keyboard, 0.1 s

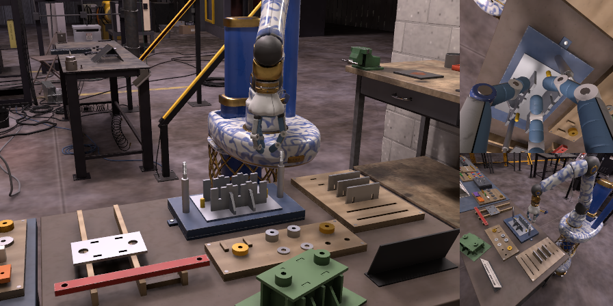R 92 408 1223, -1 100 0, 37 1 -93, 20, tips 0 -18 147, 16 9 147, -15 9 146. Base. Camera 1388, 0 33 94, 100 0 0

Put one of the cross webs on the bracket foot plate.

> d22 w7
